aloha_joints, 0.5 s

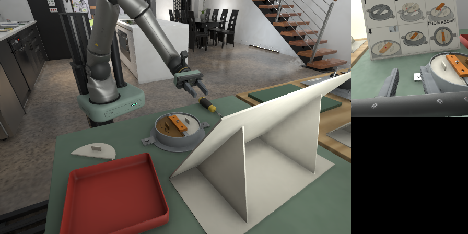R joints -7 27 34 128 -119 72 -34, 565 167 95, 93 -29 -24, -30 -96 0, 40. Torso joints 417. Base. Camera 981 -338 388, -63 57 -52, 68 74 -1
[-0.115, 0.465, 0.593, 2.226, -2.085, 1.259, -0.594, 0.37, 0.417, 0.000, 0.000, 0.000]

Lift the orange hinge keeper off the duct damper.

[0.192, 0.224, 0.506, 2.234, -1.962, 0.624, -0.852, 0.37, 0.417, 0.000, 0.000, 0.000]
